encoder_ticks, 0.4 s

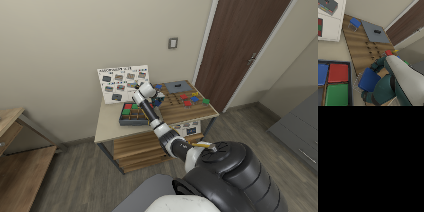R joints 33 13 81 -25 -98 59, 525 -424 118, -3 -2 -100, 30 -95 1, 47, tips 15 16 124, 24 78 125, 6 77 126, -10 42 57, -21 41 52. Torso joints 395. Base. Head -40 43. Camera 62 -57 661, 55 -46 -69, -64 -77 1
2420,2194,2968,1767,932,2722,47,15,16,124,24,78,125,6,77,126,-10,42,57,-21,41,52,395,0,0,2048,1598,2540

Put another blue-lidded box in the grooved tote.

2473,2072,2901,1698,1018,2611,32,15,20,125,24,77,125,6,75,125,-10,41,61,-21,40,55,395,0,0,2048,1598,2540
